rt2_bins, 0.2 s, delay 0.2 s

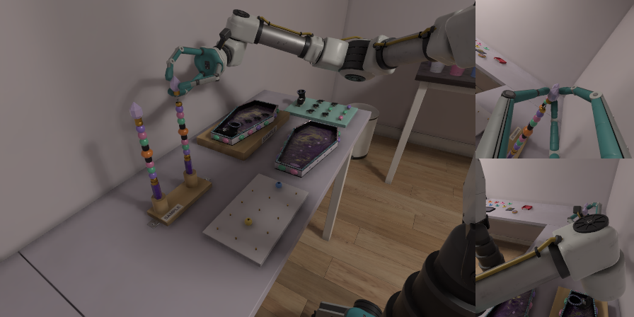R 605 35 290, -17 98 -2, 98 18 5, 21, tips 0 -18 199, 14 7 199, -14 7 200. Camera 167 430 492, 47 -67 -57, -83 -56 -3

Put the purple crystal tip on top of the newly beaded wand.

0 128 129 125 128 128 128 247 128 128 128 128 128 128 128 128 128
